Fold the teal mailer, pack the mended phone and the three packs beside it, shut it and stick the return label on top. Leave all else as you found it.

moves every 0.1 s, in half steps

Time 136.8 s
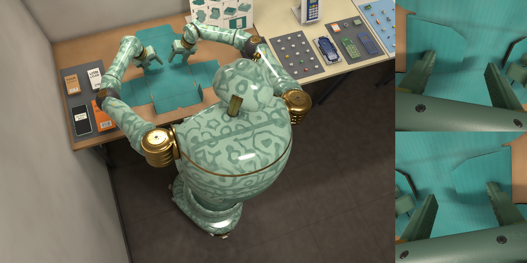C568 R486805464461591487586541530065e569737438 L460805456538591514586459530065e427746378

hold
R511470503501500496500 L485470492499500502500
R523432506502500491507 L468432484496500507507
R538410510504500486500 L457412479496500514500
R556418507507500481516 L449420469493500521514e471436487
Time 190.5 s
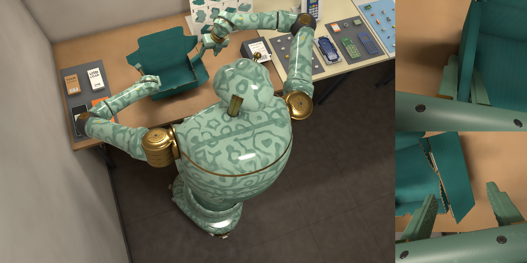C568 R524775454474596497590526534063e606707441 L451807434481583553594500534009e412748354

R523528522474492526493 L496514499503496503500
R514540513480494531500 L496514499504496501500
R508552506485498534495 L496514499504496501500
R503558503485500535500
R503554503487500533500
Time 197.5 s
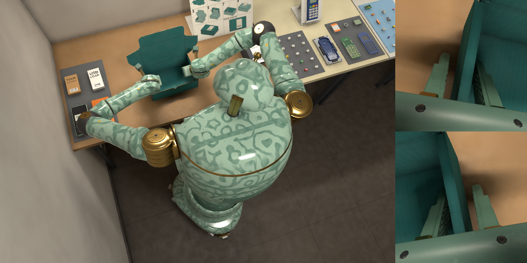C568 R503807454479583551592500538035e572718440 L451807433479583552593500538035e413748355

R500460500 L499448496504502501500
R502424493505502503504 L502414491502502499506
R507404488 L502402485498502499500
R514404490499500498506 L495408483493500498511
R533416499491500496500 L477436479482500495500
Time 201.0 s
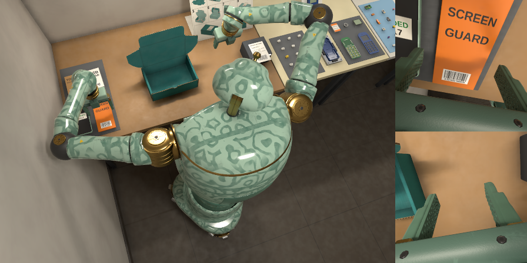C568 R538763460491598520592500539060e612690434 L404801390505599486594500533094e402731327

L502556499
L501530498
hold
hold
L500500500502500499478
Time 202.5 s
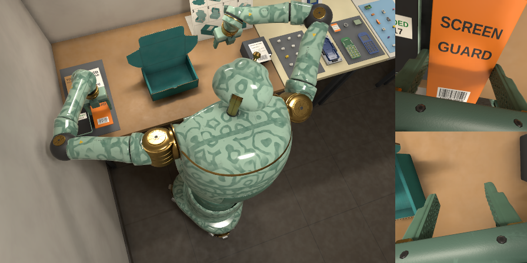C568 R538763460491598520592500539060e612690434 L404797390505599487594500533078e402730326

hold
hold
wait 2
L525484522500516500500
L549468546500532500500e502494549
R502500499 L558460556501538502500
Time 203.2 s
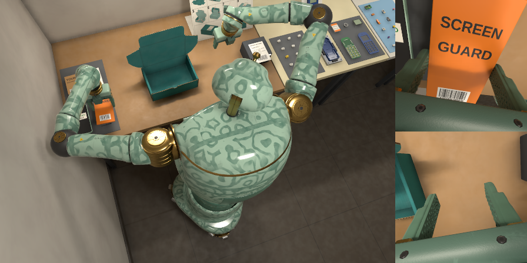C568 R538763459491598520592500539060e612690434 L410794395503599487598500522078e402730331

L557462554500536500500
L559466552500536500500
L559470552500538500500
L561478547500538500500
L562486542500536500500
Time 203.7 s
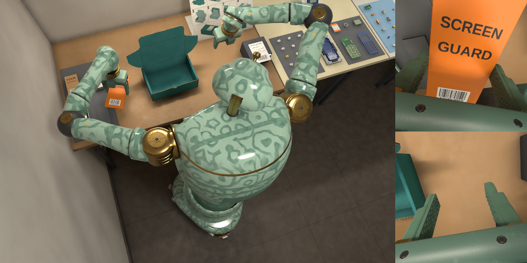C568 R538763460491598520592500539060e612690434 L425786409498599486599500487078e405729348

L565492537500536500500
L564496534502536499500
L566500533502536499500
L568500532500538500500
L568500532500538500500
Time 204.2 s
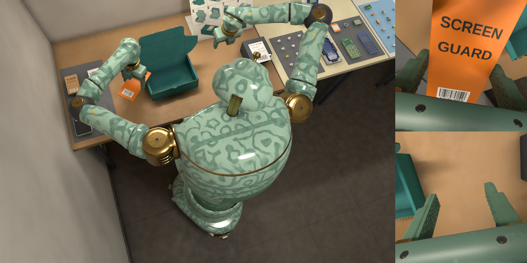C568 R538763459491598520592500539060e612690434 L443785419493599488588500453078e412730363

L566500533500536500500
L565500531499536498500
L565500531501536498500
L568500532502536499500
L566500533502536499500
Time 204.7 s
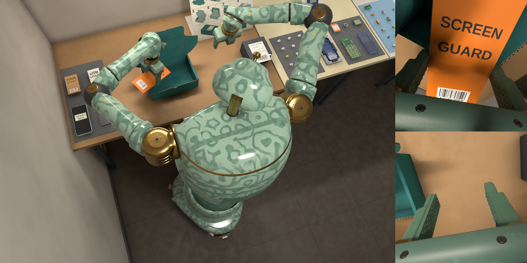C568 R538763460491598520592500539060e612690434 L461786428490599490567500426078e422732377

L566502533502536499500e548518544
L565506531500536500500e552522541
L560530528500534500500
L551556525502528499500
L531582514502516499500
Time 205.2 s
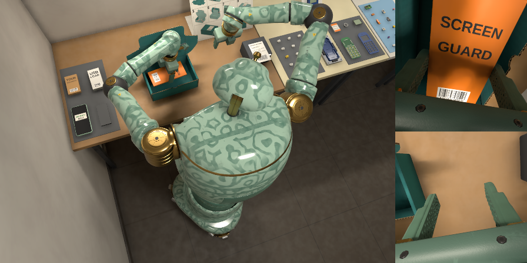C568 R539763460491598520592500539060e612690434 L478792437488599493540499409078e436740387

L509592504
L499578498
L499552498
L499526498
L499508498502500499513
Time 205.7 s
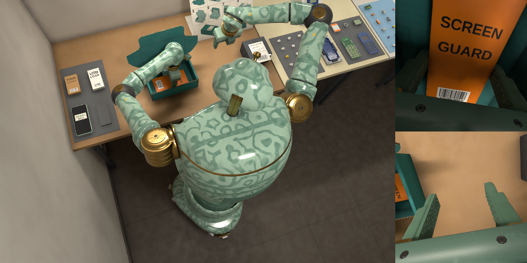C568 R538763460491598519592500539060e612690434 L479810437487599494538499408078e440751385

hold
hold
hold
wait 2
L500456500
L498412499
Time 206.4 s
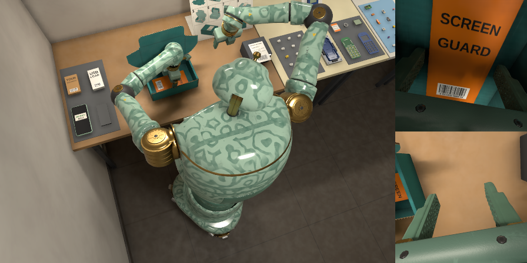C568 R538763460491598519592500539060e612690434 L479806437488599495538500408091e439749385

L493394496498496501500
L485404492498490501500
L467430487498480501500
L450460479496470499500
L441482475494464500500e461484472
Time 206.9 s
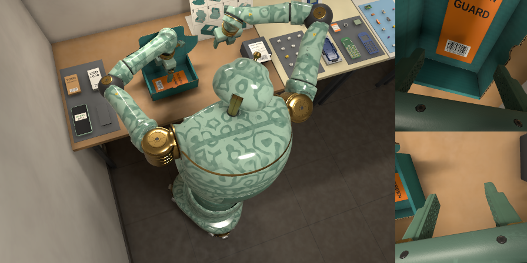C568 R539763460491598519592501539060e612690434 L472785435489599492551499414091e431733385

L441492475494464500500
L443496475496464499500
L443494477496464499500
L443494475496464499500
L441494475496464499500
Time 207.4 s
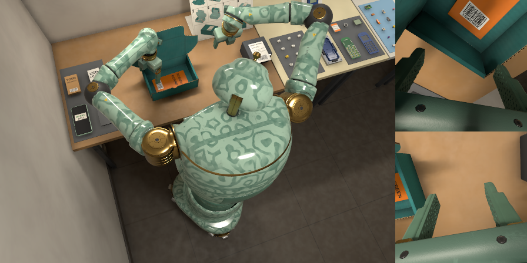C568 R538763459491598520592501539060e612690434 L458784429493599485575495434091e421730376

L443496475496464499500
L443496477496464499497
L443494477496464499500
L443496477496466499500
L441496475496464499500
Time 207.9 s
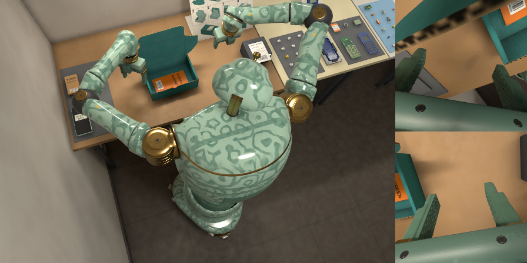C568 R538763460491598519592501539060e612690434 L440783422501598480594492466088e413727366

L440496474496464499500
L437496470496464499500
L432500466496464501500
L423506456495468504500
L418512447495470506500
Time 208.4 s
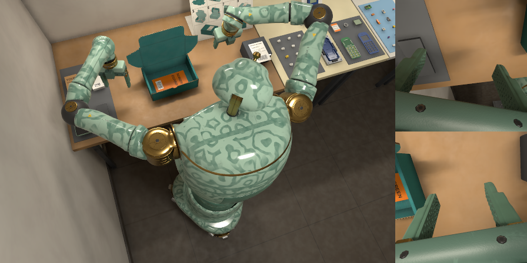C568 R538763460491598519592501539060e612690434 L422783413508597478600492500088e407726354

L419516442498476507500
L420518438498480507500
L420518438498482507500
L418520438496482509500
L420520438496482509500
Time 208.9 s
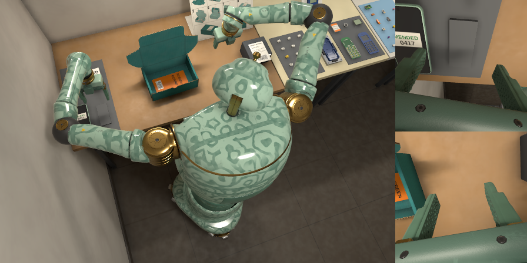C568 R538763459491598519592501539060e612690434 L399788396506597477598498520088e403727338

L421520435498484509500
L419520436498484509500
L425518441498484507500
L454510463497490505500
L486502487499496502500
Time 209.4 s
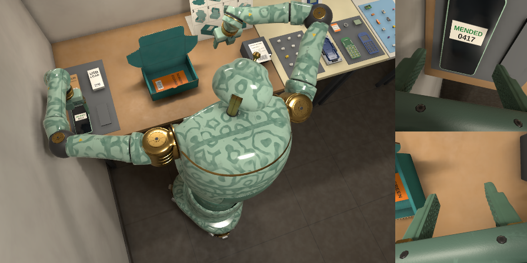C568 R538763459491598520592500539060e612690434 L380793381504597476594505534088e402728328

hold
hold
hold
hold
L503534497
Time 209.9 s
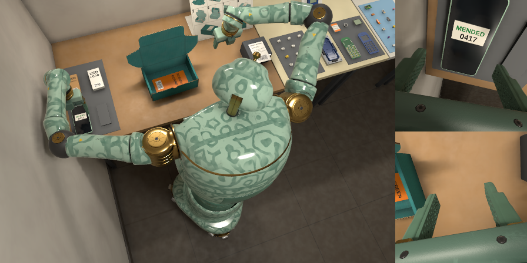C568 R538763459491598520592500539060e612690434 L380793381504597476594505534088e402728328

L505568494
L503572495
L501556498
L501530498
hold
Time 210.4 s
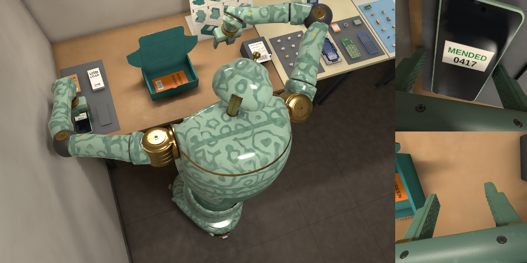C568 R538763460491598519592500539060e612690434 L381809380503597475594505534088e402733330

L500498500
L500498500500500500476
hold
hold
hold
L500494500
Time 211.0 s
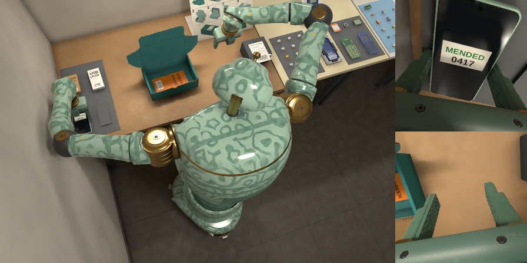C568 R538763460491598519592500539060e612690434 L381808381504597476594505534072e402733330

L500476500500500500491
L500456500
L501448498
L502450499
L500468500500500500500
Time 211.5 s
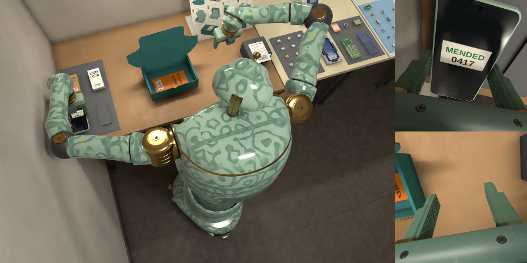C568 R538763459491598520592500539060e612690434 L381799380503597476594505534071e402729327

L500486500
hold
hold
L538488522500510500500
L574478547499522498500
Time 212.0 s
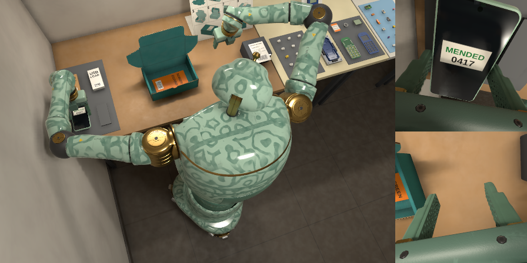C568 R538763459491598520592500539060e612690434 L386796384502597476596505529071e402729328

L588472560501528498500
L588472558501526496500
L587472556501526496500
L587472556499526496500
L587474556499526496500
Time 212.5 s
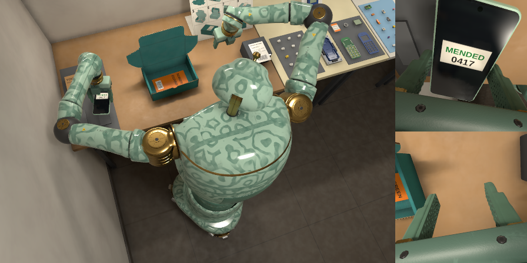C568 R538763459491598520592500539060e612690434 L410788400499597475600502504071e403728340

L587476556501526496500
L586478552501530498500
L585484548501534498500
L579490544499536498500
L571496538500536500500
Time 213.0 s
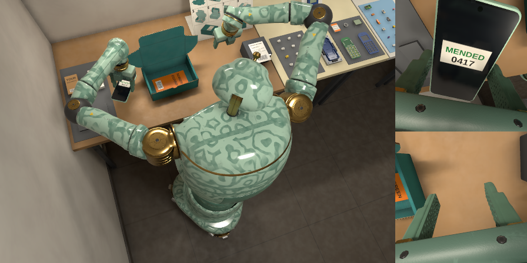C568 R538763460491598520592500539060e612690434 L432785414493597476596500473071e409728358

L568498534502538499500
L568500532502538499500
L568500532500536500500
L568500532500536500500
L568498532500538500500
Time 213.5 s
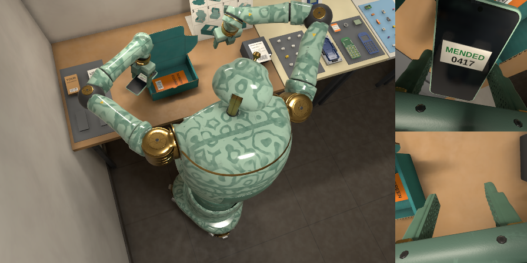C568 R538763460491598519592500539060e612690434 L450785423486597480581500441071e418729372

L568500532500538500500
L568500532502538499500
L568500532501538498500
L568498532502536499500
L568502534500536500500
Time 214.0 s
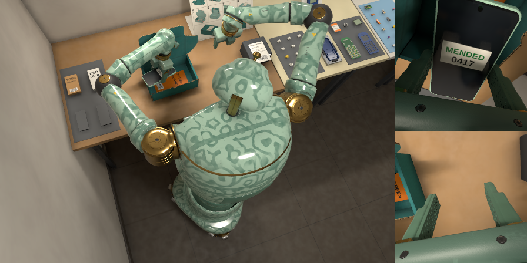C568 R538763460491598520592500539060e612690434 L469786432480597487555500417071e430731385

L566522533500536500500
L558544527502532499500
L534572517502520499500e537570506
L512590507
L502580499
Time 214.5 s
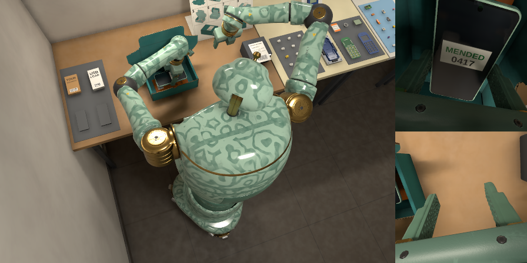C568 R538763460491598520592500539060e612690434 L479803438478597490538499408071e442744390

L499554498
L499526498
L499508496502500499512
hold
hold
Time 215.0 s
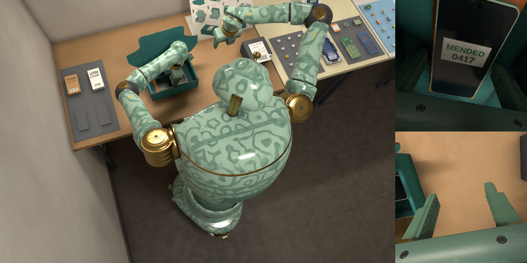C568 R538763460491598519592500539060e612690434 L479808437478597491538500408083e443750388

hold
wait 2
L500456500
L498412499
L491398496502494499500
L481408491504488499500
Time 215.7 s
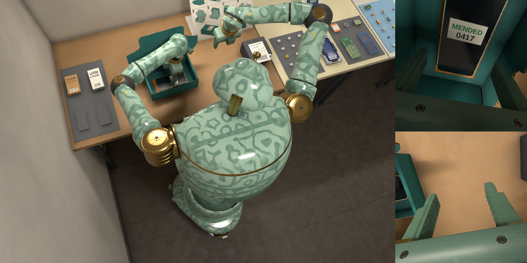C568 R539763460491598519592501539060e612690434 L478796437478597492539501408083e440739390

L464438483505478496500
L452468478509470495497e449482467
L445486476511466495500e446498457
L443494477511466495500
L445496476509466495500
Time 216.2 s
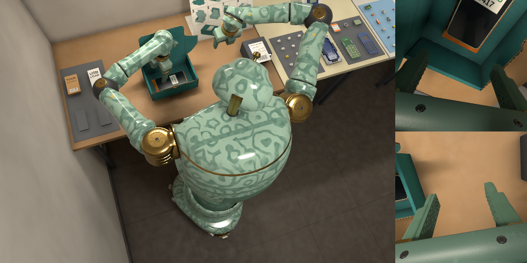C568 R538763460491598519592501539060e612690434 L465785432484599496562507422080e426733381

L445496474509466495500
L443494477511466495500
L446496478511466495500
L445496476511466495500
L443496477511466495497
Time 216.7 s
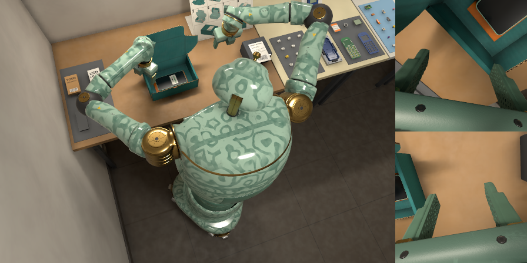C568 R538763460491598519592501539060e612690434 L450784426490599502584510447080e414733366

L443494477511466495500
L445496476511466495500
L443496477511466495500
L444496479511468495500
L441498484511468495500
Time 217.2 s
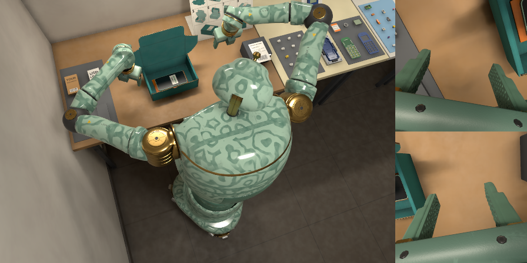C568 R538763460491598519592501539060e612690434 L435783420493599510597509477077e406732350

L437500489511466495500
L430506497509464495500
L423510508509466495500
L420516525507468496500
L414524540503470495500
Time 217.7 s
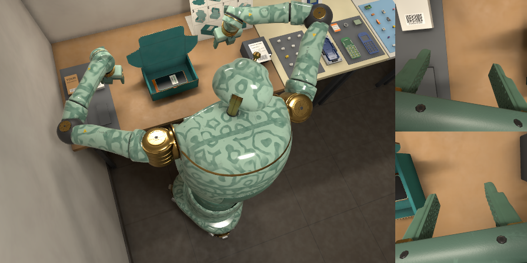C568 R538763459491598520592500539060e612690434 L415785421494598516599505510077e404733342

L414528548503472495500
L414528548503472497500
L414528548503472497500
L422526546503474497500
L451516531502484499500
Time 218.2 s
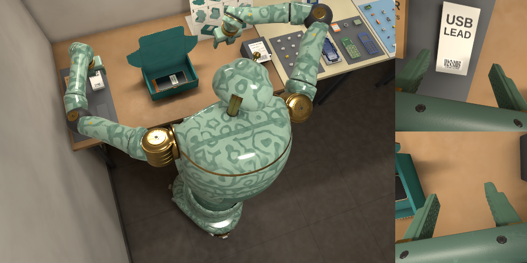C568 R538763459491598520592500539060e612690434 L392793434495599516593499536077e409737354

hold
hold
hold
hold
hold
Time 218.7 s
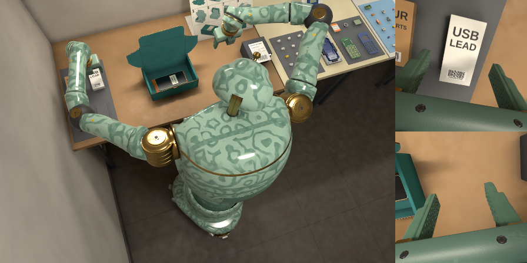C568 R538763460491598520592500539060e612690434 L390793435494598516593500538077e409737356

L500536500
L500568500
L501570502500502500500
L500554500
L501530498
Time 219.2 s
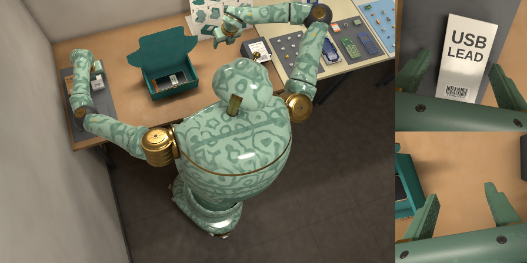C568 R538763460491598519592500539060e612690434 L389807435494599516593500537077e412743357

hold
hold
L500498500500500500469
hold
hold
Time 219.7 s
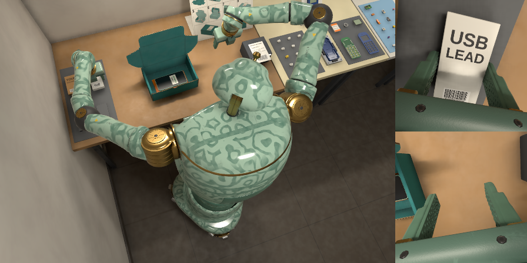C568 R538763460491598519592500539060e612690434 L390808435494598516593500537054e412744357

hold
L500496500
L500478500500500500492
L502456499
L501446498
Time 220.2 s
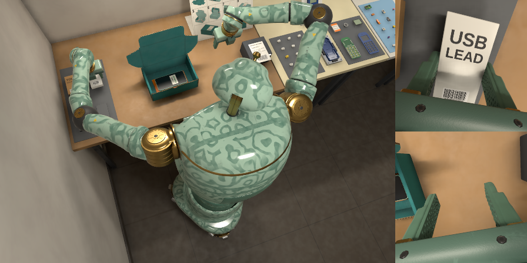C568 R538763460491598519592500539060e612690434 L390803435494598516593500537053e411742357

L499450498
L499470498
L500488500
hold
hold
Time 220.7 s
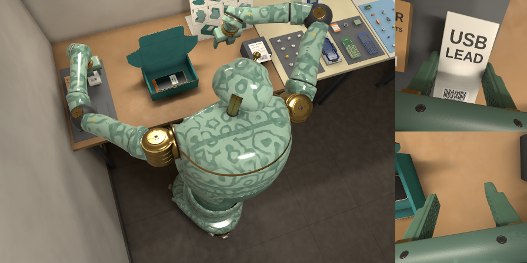C568 R538763460491598519592500539060e612690434 L390797435494599516593500537053e410739356

L539484476
L575470451
L589464439500498500500
L591464440
L591466447
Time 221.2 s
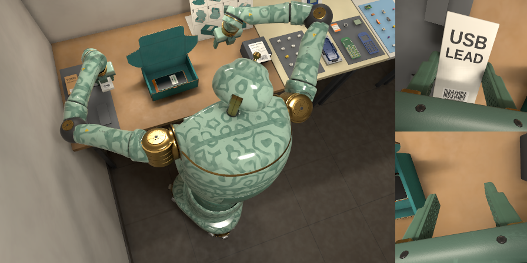C568 R538763459491598519592501539060e612690434 L410789423492598517592500538053e405736343

L594468452
L600474473
L606484499
L607494523
L606500536
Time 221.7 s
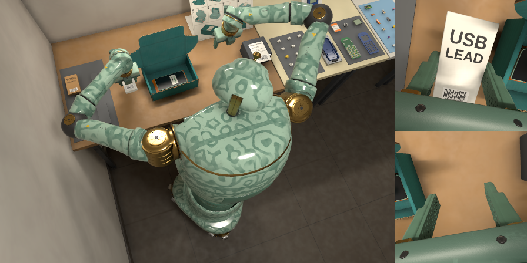C568 R538763460491598519592500539060e612690434 L437785422493598516592500538053e406734347

L602500541
L602500541
L603498541
L603500541
L602500541
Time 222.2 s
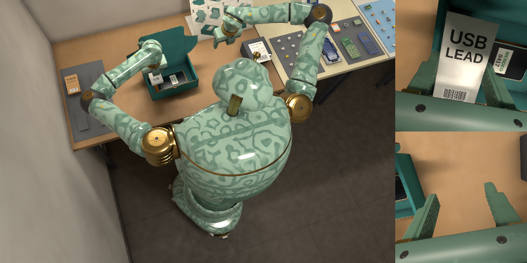C568 R538763460491598520592500539060e612690434 L462785432493599516592501538053e417735370

L600502542
L599512540
L590528536
L557560523
L526588509
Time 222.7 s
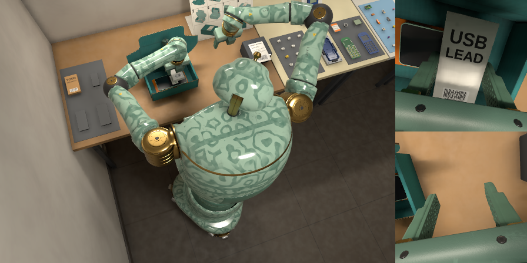C568 R539763460491598519592500539060e612690434 L486795442493599516592501538053e435738387

L507582502
L500556500
L498528499
L499510496502500499512
hold
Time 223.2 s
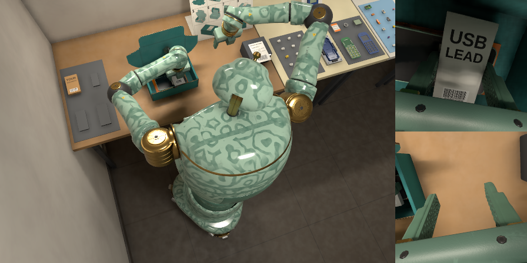C568 R539763460491598520592500539060e612690434 L487806442493598517593500538065e437747385

hold
hold
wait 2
L500456500
L498414499
L483402492
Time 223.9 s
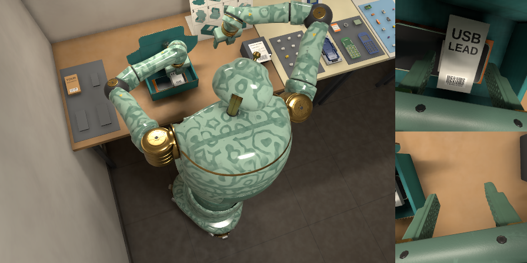C568 R539763460491598519592501539060e612690434 L486795442493598517592500538065e435741386

L466416485498500501503
L438444474e451470466
L417474464498500501503e438492443
L407490458
L404492457
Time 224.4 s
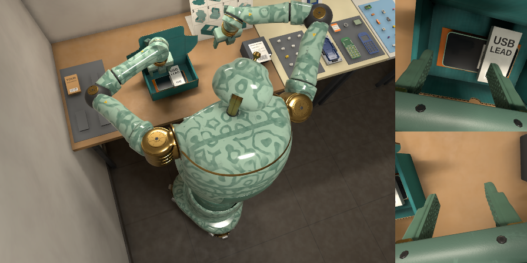C568 R538763459491598519592501539060e612690434 L466784434493598517593500538071e421734375

L407494458
L407494458500500500505
L407494458
L405494459
L407496460
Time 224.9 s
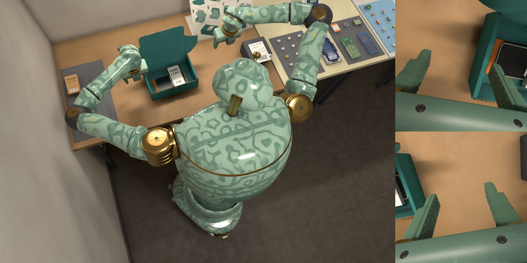C568 R538763459491598519592501539060e612690434 L440783423494598517593499538076e408733354

L405496461498498501504
L404500471
L401504483499500502500
L401508497
L400514508499502502500
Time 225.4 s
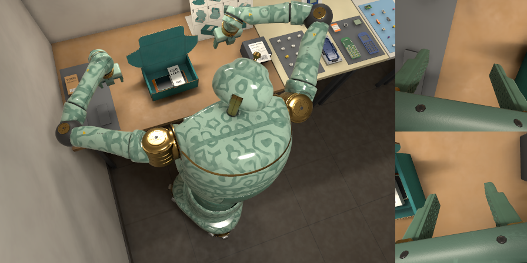C568 R538763459491598520592501539060e612690434 L414784418493599516593500538080e404732339

L400518514499502504500
L401520518
L402518520501502504500
L402518520501502504500
L404520521499502504500
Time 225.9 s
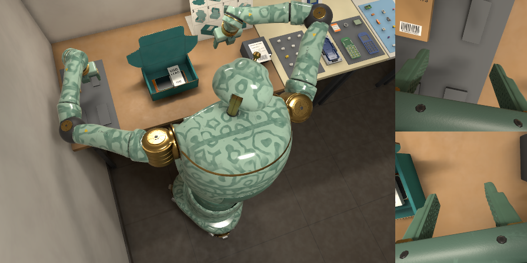C568 R538763459491598520592500539060e612690434 L387789423492599515593502536080e405734343

L400518523
L402518522501502504500
L411516522502502506500
L446510514
L483502505
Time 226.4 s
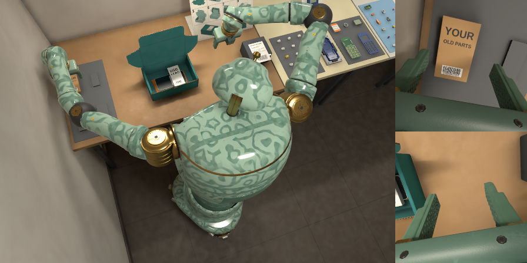C568 R538763460491598520592500539060e612690434 L366794427490598515594504534080e410736358

L498498501
hold
L500504500500500500497
L491534498499498502497
L484564494498498507500
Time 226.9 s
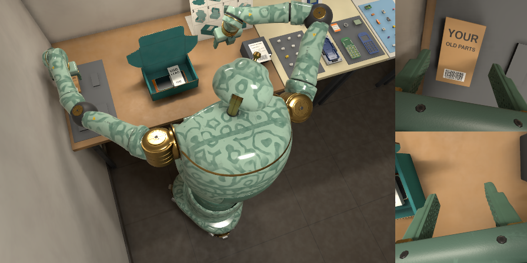C568 R539763459491598520592500539060e612690434 L364799427488598514593506535077e411737359

L488570495
L497556497
L502530499
hold
L500500500
